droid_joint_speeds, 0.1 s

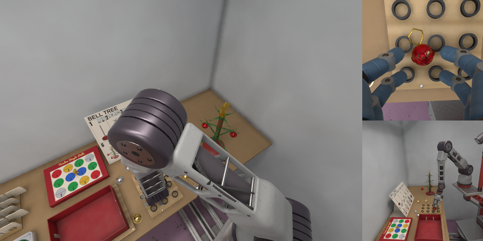R joints -23 45 135 40 -15 87, 617 120 73, 25 -8 -97, -26 -97 2, 45, tips 18 -31 147, 18 31 147, -18 31 147, -18 -31 147. Torso joints 521. Base. Camera 360 223 939, 43 -46 -78, -73 -68 0

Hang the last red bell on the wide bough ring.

[0.10, 0.28, -0.12, -0.74, -0.09, 0.61, 0.66, 0.000, 0.021, 0.000, 0.000, -0.029, 0.000, 0.000, -0.019, 0.000, 0.000, 0.032, 0.000, 0.000, 0.000, 0.000, 0.00]
